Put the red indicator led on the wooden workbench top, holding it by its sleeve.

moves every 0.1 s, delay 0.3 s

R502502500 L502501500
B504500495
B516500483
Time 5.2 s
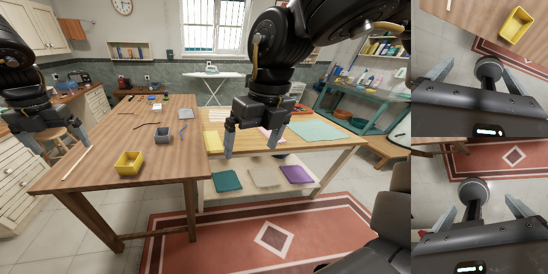C535 R528553313500600500595500532110e599491317 L394569330500600500595500531110e397495270

B531499466
L498504509 B546498448
R485506517 B554497441
B557497440
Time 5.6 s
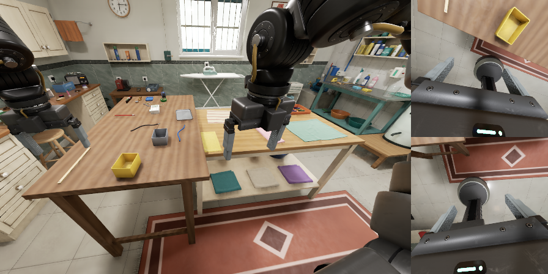C534 R526553314499600501595500532110e594491320 L391567330499600501595500531110e392496270

L482510504 B557497441
B550498446
B538499456
R512501501 B525499468
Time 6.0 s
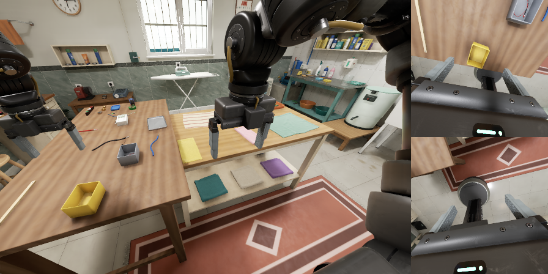C535 R519554315501600499595499532110e581489318 L385571331500600500595500531110e387499266

L500500501 B513499483
R491499499 L490503498
R491498496
L498499498
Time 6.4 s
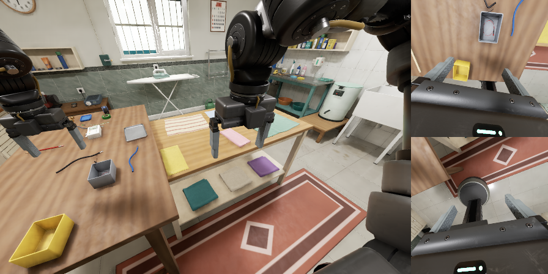C535 R519554315499600500595501532110e577489320 L384568332499600500595501531110e383499271

hold
hold
hold
hold
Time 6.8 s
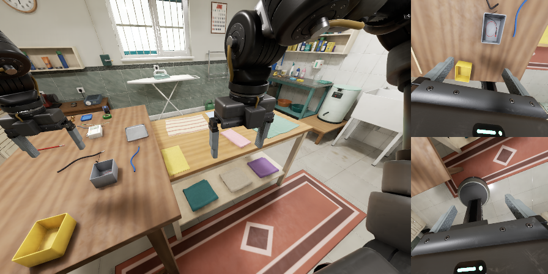C534 R519553315500600500595500532110e581489322 L385569332500600501595500531110e386499274

hold
hold
hold
R501502504 L500511513500499498460
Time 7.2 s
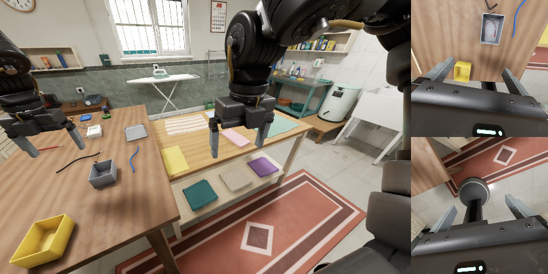C534 R519554315500600500595500532110e581489322 L385569332500600500595500531110e386499274

L499523521501497496460
L500535528502495495460
L501542533502495494460
L503546533503495493460
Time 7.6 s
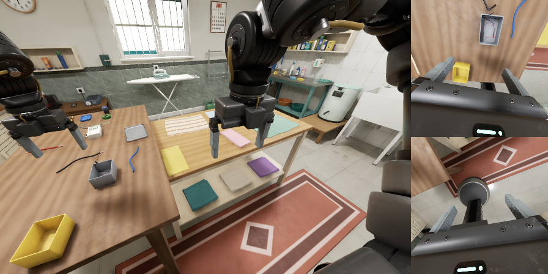C534 R519554315500600500595500532110e580489322 L384572334501600501595499532106e384500275

L505546529503494493460
L504541521502495493460
L503536515502496494467
L502527510502497497500
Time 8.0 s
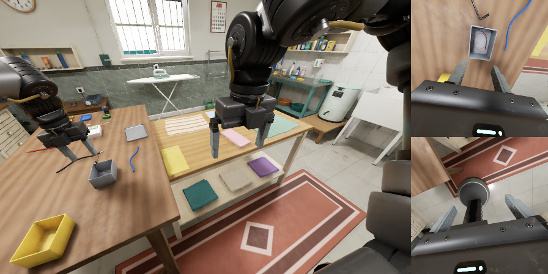C534 R519554315500600500595500532110e580489321 L386589346510599505592489539048e383513283

L502518506501498498500
L501510504
hold
hold
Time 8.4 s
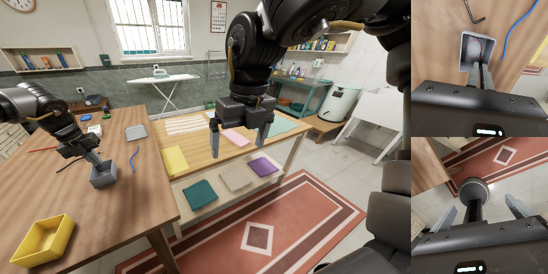C534 R519554315500600500595500532110e581489322 L388602351516598508588482543006e379525287

hold
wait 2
L498502504
L497503505
hold
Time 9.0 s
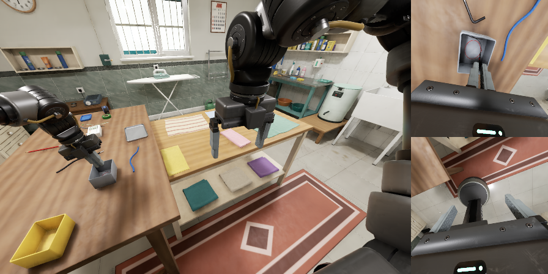C534 R519554315500600500595500532110e581489322 L388604351517598508588481544006e378526287

hold
hold
L502510506499500501500
L505520510498500503500
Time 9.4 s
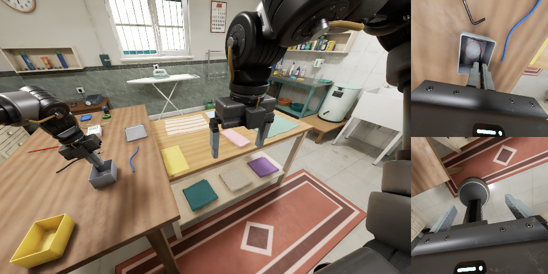C534 R519554315500600500595500532110e581489322 L388604352517598508588481544006e379527288

L505528511498500503500
L504531509e491513498
L502530506e486513494
L500526504e485509492
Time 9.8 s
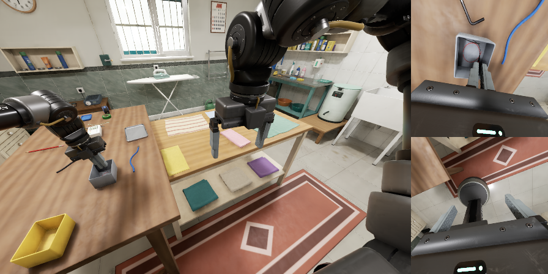C534 R519554315500600500595500532110e580489322 L390609354514599507589484544006e381529290

L500520503
L501514504
L501511504
L500509504
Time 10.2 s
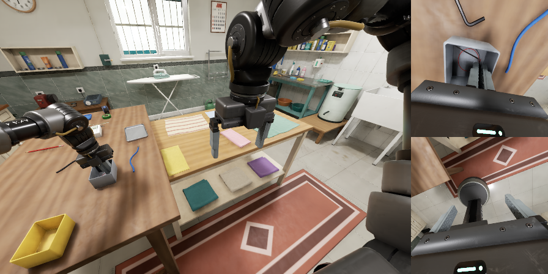C534 R519554315500600500595500532110e581489322 L391620355514599507589485544006e382538294

L498507503
L497506504
L497504505499500501500
L497504505498500502500
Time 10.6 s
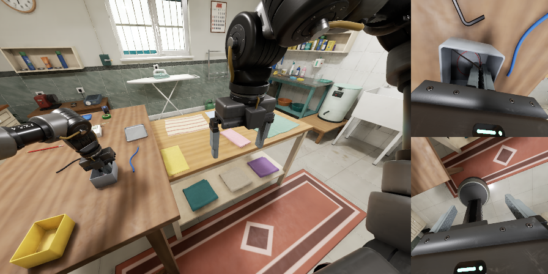C534 R519554315500600500595500532110e580489322 L392624355514599507589485544006e381541294

L496504503496500508500
L495504501494500513500
L496504501495500510500
hold
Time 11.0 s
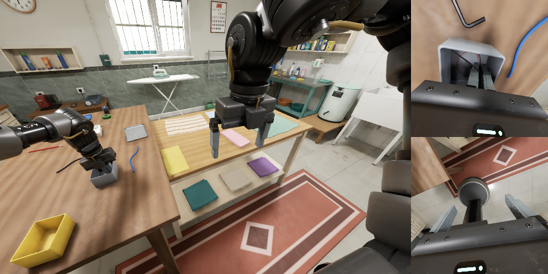C534 R519554315500600500595500532110e580489322 L391624356511599505589488544006e383541296

hold
hold
L498503503499499500497
hold
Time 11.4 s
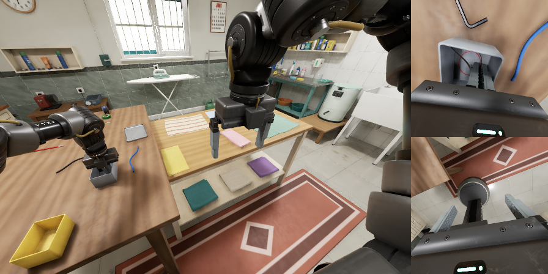C534 R519554315500600500595500532110e580489322 L390624355499600501590500544006e389540299

hold
hold
hold
hold
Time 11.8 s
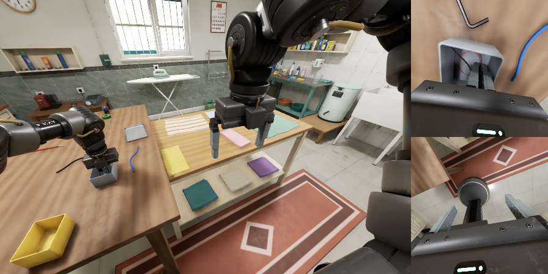C534 R519554315500600500595500532110e580489322 L390624355499600500589500545006e390540299

hold
hold
L499492503
L499479503
L498465504
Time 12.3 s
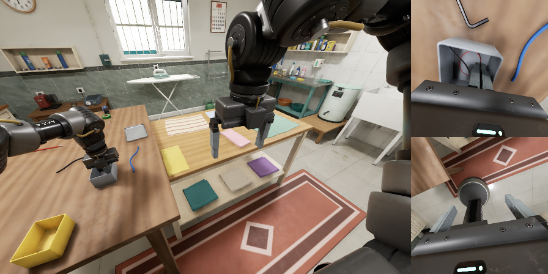C534 R519554315500600500595500532110e580489322 L390624355499600500590500545002e390540299

L498457504e495460485
L498454503e498457484
L497454502e499458483
L491455498499500499500e496456478
